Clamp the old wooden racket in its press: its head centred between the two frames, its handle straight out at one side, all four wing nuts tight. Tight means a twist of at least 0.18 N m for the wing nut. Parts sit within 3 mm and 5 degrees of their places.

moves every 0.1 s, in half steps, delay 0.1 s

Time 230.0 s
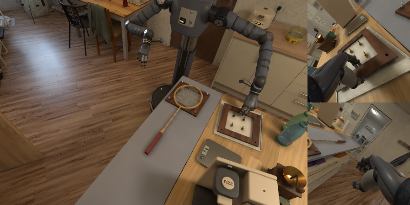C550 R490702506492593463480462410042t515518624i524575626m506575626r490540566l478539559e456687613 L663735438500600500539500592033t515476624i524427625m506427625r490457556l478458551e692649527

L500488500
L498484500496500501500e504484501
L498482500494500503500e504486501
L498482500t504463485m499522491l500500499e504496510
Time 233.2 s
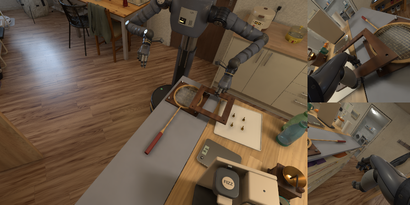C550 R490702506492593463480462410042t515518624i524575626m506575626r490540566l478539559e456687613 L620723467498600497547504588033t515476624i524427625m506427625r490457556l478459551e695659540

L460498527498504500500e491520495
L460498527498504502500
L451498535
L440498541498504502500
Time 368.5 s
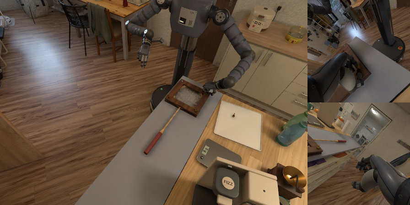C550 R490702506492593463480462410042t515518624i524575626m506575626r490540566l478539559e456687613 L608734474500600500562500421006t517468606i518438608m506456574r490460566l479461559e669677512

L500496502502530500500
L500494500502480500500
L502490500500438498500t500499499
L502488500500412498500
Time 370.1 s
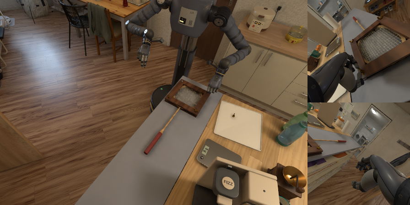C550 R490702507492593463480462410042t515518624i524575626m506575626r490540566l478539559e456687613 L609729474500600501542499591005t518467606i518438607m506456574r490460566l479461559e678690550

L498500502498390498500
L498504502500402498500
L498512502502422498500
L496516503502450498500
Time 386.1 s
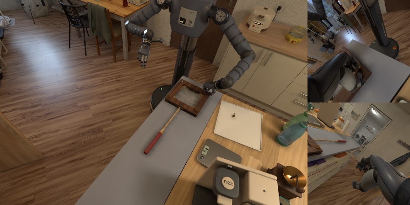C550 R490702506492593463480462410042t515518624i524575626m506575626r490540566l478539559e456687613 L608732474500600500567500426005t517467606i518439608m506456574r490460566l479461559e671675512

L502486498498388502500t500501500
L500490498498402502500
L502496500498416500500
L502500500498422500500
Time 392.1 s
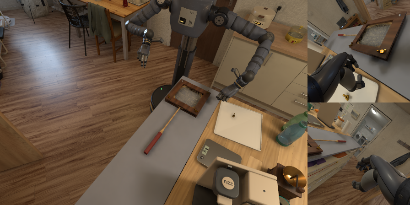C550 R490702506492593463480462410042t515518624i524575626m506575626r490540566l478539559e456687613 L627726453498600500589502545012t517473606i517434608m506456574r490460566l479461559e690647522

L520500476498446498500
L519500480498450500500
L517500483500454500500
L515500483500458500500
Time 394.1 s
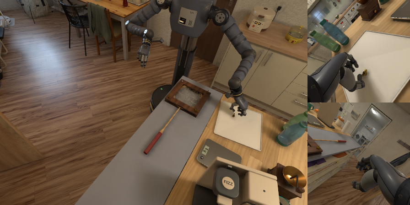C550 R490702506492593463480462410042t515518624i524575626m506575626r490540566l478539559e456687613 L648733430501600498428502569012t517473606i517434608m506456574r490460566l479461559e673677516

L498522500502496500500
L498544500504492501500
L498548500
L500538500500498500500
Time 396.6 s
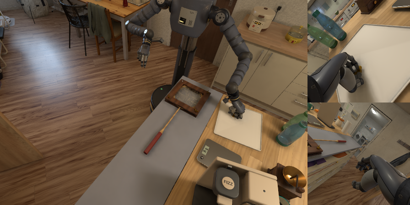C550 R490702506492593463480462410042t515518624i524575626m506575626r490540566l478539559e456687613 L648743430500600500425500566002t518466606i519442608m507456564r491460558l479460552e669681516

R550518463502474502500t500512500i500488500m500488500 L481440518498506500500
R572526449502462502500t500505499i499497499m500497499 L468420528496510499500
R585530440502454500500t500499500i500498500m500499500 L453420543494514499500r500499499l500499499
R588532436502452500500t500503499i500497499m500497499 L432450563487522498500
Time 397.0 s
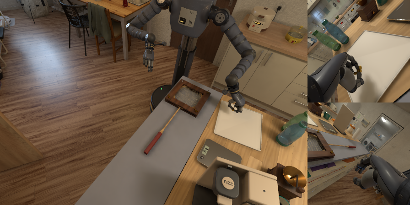C550 R503707497500593464502464407019t515530624i523564625m506564625r490540566l478539559e458689605 L642728435500600497429502570003t518466606i519442608m507455563r490459557l478459552e673677518

R590530436502452500500t502518495i499489497m499490497r500501498l501500498 L416482578483526497500e523494526
R592530435502452500500t500499500i500499500m500500501r500500499l501500500 L409496583484528499500r500498499e512504522
R590532436502450500500t500501500i500500501m500499500 L414498578484528499500e503514520
R590532436502450500500t501509497i499496499m500495498r500500498l500500499 L427500568486524500500e497520517
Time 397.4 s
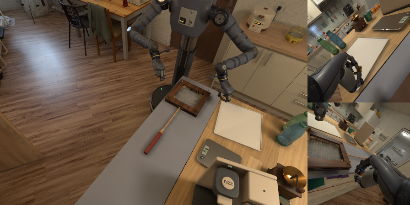C550 R523714483512594468536466413009t516536623i523559624m506560624r490540565l479539559e462687587 L624723451500599485444513582003t518466606i519442608m507455563r490457556l478458551e678675523

R590532436502452500500t500497501i500501500m500501500r500500501l500500501 L433500558490520502500e492522512
R583532439502456500500t499494502i501504501m500504502 L430500563494522501500e485526509
R566534450500466500500 L426500566498524500500e479532508
R536538473498482500500 L426502566502522500500e472534505
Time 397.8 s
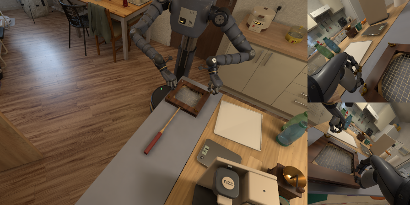C550 R542722469521595476563468430012t515533624i524561625m506561625r490540566l479539560e471678565 L608723465497597478459519589003t518466606i519442608m507455563r490457555l478458551e677681525

R511536492498494498500 L428500563506522499500
R500520500500498498500 L429500561508522499500
L427504561512522498500
L422508564515524495500
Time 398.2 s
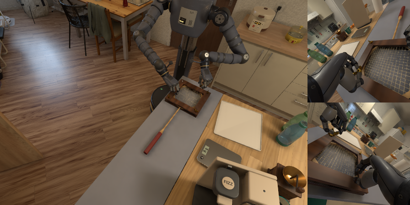C550 R546727467523595477567467433015t515532624i524562625m506562626r490540566l479539560e477679560 L592724480495598483475515596003t518466606i519442608m507455563r490457555l478458551e669689526

R500500500 L415510572515528493500e431544490
L411510574515528493500e423542489
L415510570515526493500e422540495
L431510557513520494500e435530499
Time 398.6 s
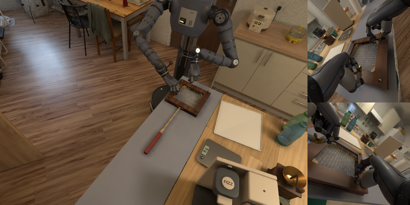C550 R546727467523595477567467433015t515532624i524562625m506562626r490540566l479539560e477680560 L574726496497600495495505600003t518466606i519442608m507455563r490457555l478458551e654699525

L454506540508514497500e453518500
L479502518504508499500
hold
L502500500
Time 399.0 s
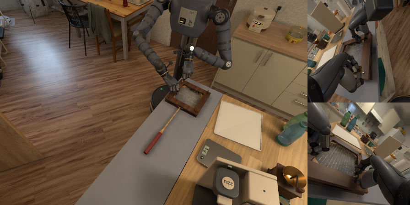C550 R545727467523595477567467433015t515532624i524562625m506562626r490540566l479539560e477679560 L565727503500600500505500600003t518466606i519442608m507455563r490457555l478458551e644703525

hold
Le501496494
L498500500e503482471
Le504468451
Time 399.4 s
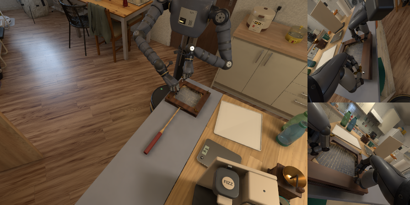C550 R546727467523595477567467433015t515532624i524562625m506562626r490540566l479539560e477680560 L565727503499600500505500600003t518466606i519442608m507455563r490457555l478458551e644703524

Le503460445
L502500500e501458445
Le499458447
Le496460452
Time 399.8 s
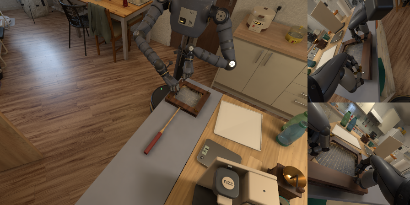C550 R546728467523595477567467433015t515532624i524562625m506562626r490540566l479539560e477679560 L565727503500600500505500600003t518466606i519442608m507455563r490457555l478458551e645695513

hold
hold
hold
L502516498e504496499
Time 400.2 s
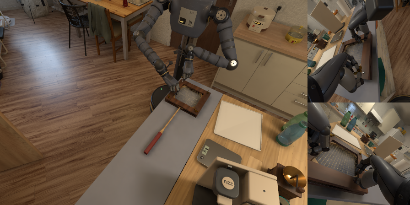C550 R546727467523595477567467433015t515532624i524562625m506562626r490540566l479539560e477680560 L565727503500600500505500600003t518466606i519442608m507455563r490457555l478458551e644690507

L504532497
L502528498
L500518500
L500512500
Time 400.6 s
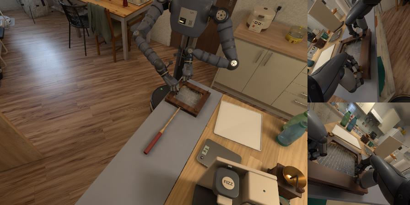C550 R546727467523595477567467433015t515532624i524562625m506562626r490540566l479539560e477679560 L566732503500600500505500600003t518466606i519442608m507455563r490457555l478458551e645690507

L500510500
hold
hold
hold
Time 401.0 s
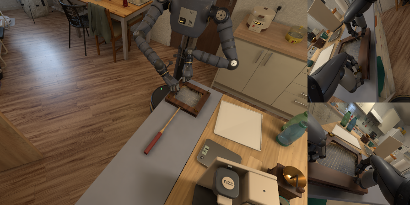C550 R545727467523595477567467433015t515532624i524562625m506562626r490540566l479539560e477679560 L565734503500600500505500600003t518467606i519442608m507455563r490457555l478458551e646690508

L498496500500526500500t500498499i500503498
L496492499500558498500t500500499i500501500
L496492499500584500500t500502500i500499500e565428475
L498494498502602500500i500498500e575410475
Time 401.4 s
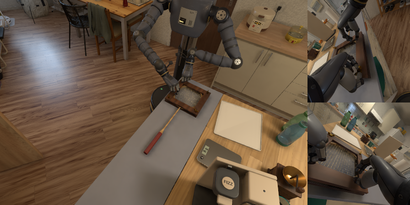C550 R546727467523595477567467433015t515532624i524562625m506562626r490540566l479539560e477680560 L565733502501600500534500594004t518467606i518441608m507455563r490457555l478458551e650686506

L500498500502610500500
L498498500502610502500
L498498500502596502500
L498498500501580504500e506438475
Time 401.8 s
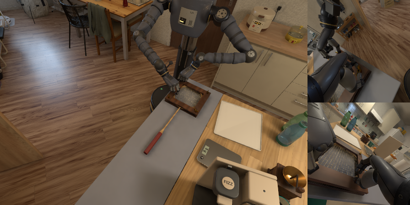C550 R546727467523595477567467433015t515532624i524562625m506562626r490540566l479539560e477679560 L565733502502600500592498540007t518469606i518439608m507455563r490457555l478458551e663667501

L498498500501572504500
L498498500502568502500i500502499
L498498500502566500500
L498498500500564500500
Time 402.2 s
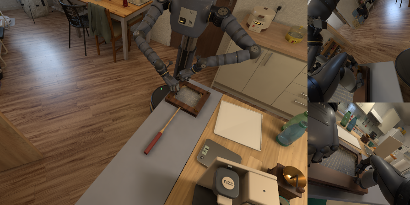C550 R546727467523595477567467433015t515532624i524562625m506562626r490540566l479539560e477679560 L564733502501600500599499486007t518469606i518439608m507455563r490457555l478458551e662656495

L498500500500566500500t499500500
L498500502500574500500i501502498
L498498502500584500500
L498498502502592500500t499500499
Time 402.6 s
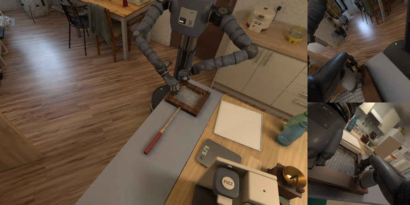C550 R546727467523595477567467433015t515532624i524562625m506562626r490540566l479539560e477679560 L564733502501600499578499437007t518469607i518439607m507455563r490457555l478458551e654653490

L499500504502604500500
L499500504500610500500e408510475
L501498504500606500500i500502500
L500498502500594500500
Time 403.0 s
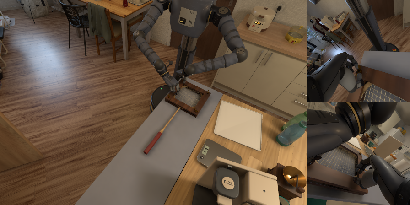C550 R546728467523595477567467433015t515532624i524562625m506562626r490540566l479539560e477679560 L563733503500600499511500401007t517469606i519440607m507455563r490457555l478458551e637656485

L500500502500574498500e435496491
L500500502498540498500
L500496500498490500500i500501500
L502492498500444500500
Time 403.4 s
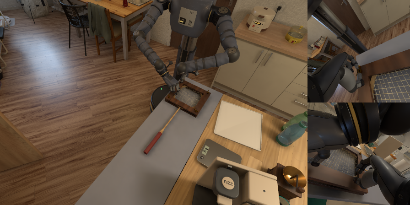C550 R545727467523595477567467433015t515532624i524562625m506562626r490540566l479539560e477679560 L563733503500600500469499405006t518469606i518441607m507455563r490457555l478458551e624656483

L502488498500410500500t499499500e577492509
L502486498500394500500t500499500i500498500m500501503r500502502l500501502e594486516
L501486496500386500500m500501506r500501504l500501503e602486525
L502488498500390500500i500498500m500500506r500502507l501502506e594484528
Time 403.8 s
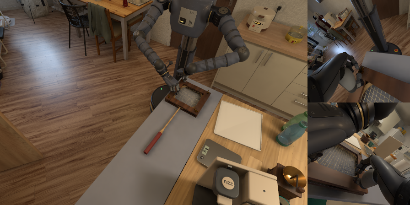C550 R546727467523595477567467433015t515532624i524562625m506562626r490540566l479539560e477679560 L564730503501600499537499407005t517468606i518440607m507456565r490458557l478459552e639655485

L502492500500404502500t501500501m500500506l500501504e576484527
L500496500498416502500m500500506r500500504l500500503e557484523
L502500500498422500500r500500502l500500502
L500500502500428502500r500500502e543510527
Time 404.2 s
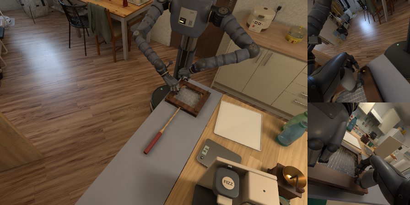C550 R546727467523595477567467433015t515532624i524562625m506562626r490540566l479539560e477680560 L564729502501600499589498454006t518468607i518439607m507456573r490459563l478460557e656651490

L500498502500430502500e543538537
L502500502500428500500r500500502l501500501e538558544
L502500502500422500500r500501501e528568546
L502500500500416500500r500501501l500501501
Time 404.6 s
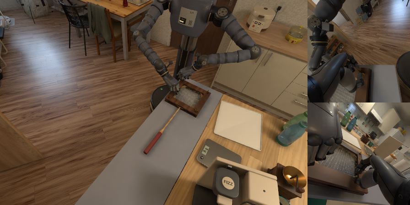C550 R546727467523595477567467433015t515532624i524562625m506562626r490540566l479539560e477679560 L564729502501600500600499507006t518468607i518439607m507456574r490459565l479460559e664658498

L502500498498408500500l500501501
L500500500498396498500
L500502500498390498500
L500502502498392500500
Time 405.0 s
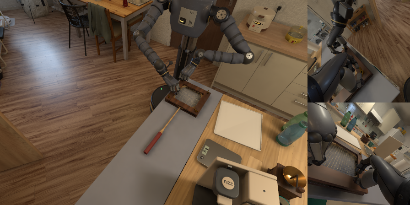C550 R546727467523595477567467433015t515532624i524562625m506562626r490540566l479539560e477679560 L565729502500600501569499573006t518468607i518439607m507456574r490460566l479461560e663673505

L501506504500404498500e419584522
L503514504499426496500
L500518502499460496500
L500518502500510498500
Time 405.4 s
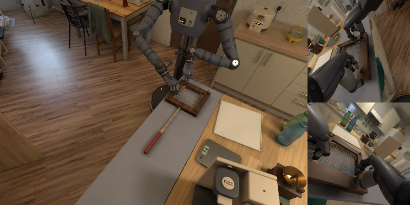C550 R545727467523595477567467433015t515532624i524562625m506562626r490540566l479539560e477679560 L565731503499600501512500599006t518468607i518439607m507456574r490460566l479461560e648690510

L500514500500556498500
L500508498500590498500e572424471
L500502498502608500500e578406468
L500500500502612500500i499500500
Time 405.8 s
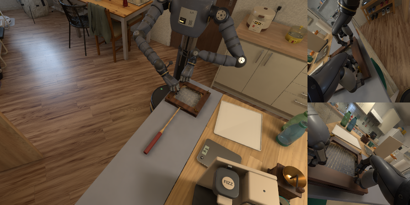C550 R546727467523595477567467433015t515532624i524562625m506562626r490540566l479539560e477679560 L565733502501600500556499583006t518468607i518439607m507456574r490460566l479461560e656683507

L500500500502608500500t499499499
L500500500502592502500e520426472
L498500500503578504500t498499499
L498500498500574502500t498499500i500500501
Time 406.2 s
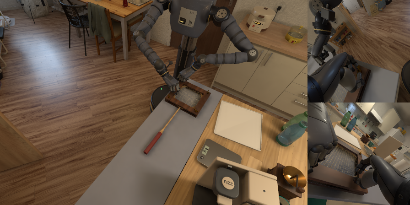C550 R545727467523595477567467433015t515532624i524562625m506562626r490540566l479539560e477679560 L564733502502600500598498522006t518468606i518438608m507456574r490460566l479461560e665666501

L500498498500572502500
L498498498502572500500
L498500498502572500500
L496500499500578502500i500501499
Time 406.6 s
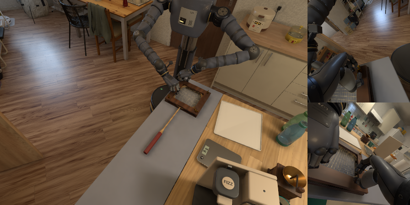C550 R546727467523595477567467433015t515532624i524562625m506562626r490540566l479539560e477679560 L564733502501600499595499468006t517468606i518438609m507456574r490460566l479461560e661657495

L496498501500586502500
L496498503502592500500
L496498503502604500500
L497498505502612500500
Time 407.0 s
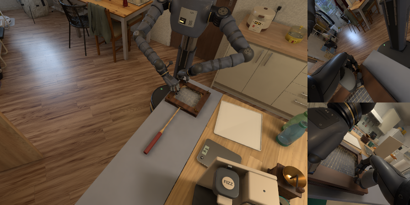C550 R546727467523595477567467433015t515532624i524562625m506562626r490540566l479539560e477679560 L564733502500600499555499416005t517467606i518438608m507456574r490460566l479461560e650659490

L497498505502610500500i500501499e398502473
L499498504502600498500
L498498502500580498500
L498496502500552500500
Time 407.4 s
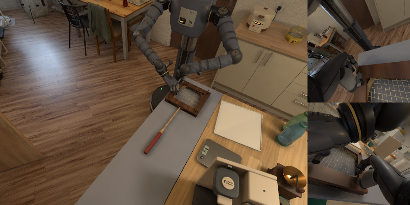C550 R545727467523595477567467433015t515532624i524562625m506562626r490540566l479539560e477679560 L564733503500600499481499402005t517468606i518438608m507456574r490460566l479461560e631660485

L498494502500502500500i500501500
L500492500500452498500t500500499e533496502
L500488500502416500500e568492508
L500484500500398502500e590492517
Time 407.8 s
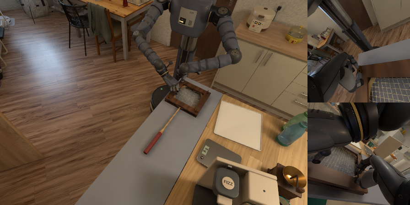C550 R545727467523595477567467433015t515532624i524562625m506562626r490540566l479539560e477679560 L563732503500600499493499400005t517467606i518439608m507456574r490460566l479461560e629660485

L502486498500388500500t500500501e600490525
L502486498500388500500e597486530
L502490498500398502500e584482530
L502496500500408502500
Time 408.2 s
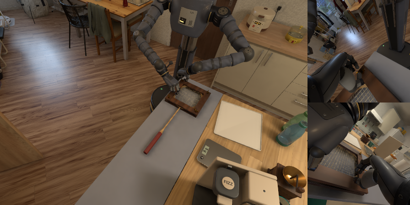C550 R546727467523595477567467433015t515532624i524562625m506562626r490540566l479539560e477679560 L564729502501600499569498427005t517467607i518439608m507456574r490460566l479461560e650657489

L502498502500414502500e556504533
L500498502500420502500e552530542
L500500502500422502500e543548547
L502502502500420500500e532564553
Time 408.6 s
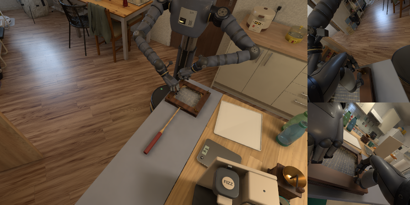C550 R545727467523595477567467433015t515532624i524562625m506562626r490540566l479539560e477680560 L564729502501600500599499483005t517467607i518439608m507456574r490460566l479461560e663658497

L504500499500416498500e519568551
L502500500498410498500
L500500500498400498500
L500500500498390500500
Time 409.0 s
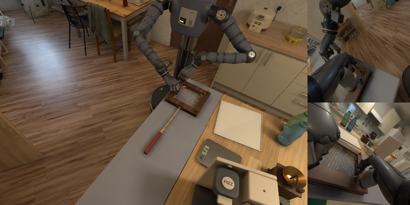C550 R546727467523595477567467433015t515532624i524562625m506562626r490540566l479539560e477679560 L565729502501600501588499548005t517467607i518439608m507456574r490460566l479461560e667672507

L502502500498390500500
L502504502498396498500
L501510504499416496500e418576531
L499516504499436496500e435552524
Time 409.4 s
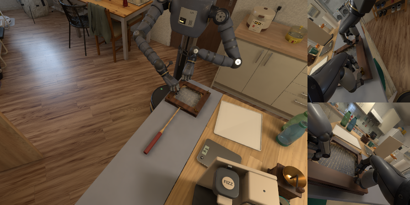C550 R546727467523595477567467433015t515532624i524562625m506562626r490540566l479539560e477679560 L565729502499600501527500596005t517467607i518439608m507456574r490460566l479461560e654692516

L500514502499462496500
hold
hold
L500500502
